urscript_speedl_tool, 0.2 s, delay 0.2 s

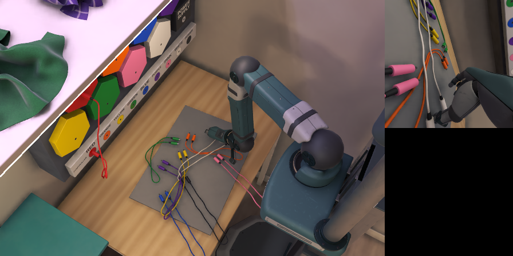R 131 1464 935, 10 86 51, -90 -14 41, 49, tips 15 3 124, 15 90 125, 6 43 74. Base. Camera 1493, 1 83 55, 100 -1 0

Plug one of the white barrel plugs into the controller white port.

speedl(in_tool([-0.007, 0.003, 0.011, 0.08, 0.00, -0.05]), a=5)
rq_move(171)
set_thumb([0.005, 0.057, -0.076])
set_index([0.005, -0.045, -0.070])
set_middle([0.000, 0.000, 0.000])
set_base([0.000, 0.000, 0.00])
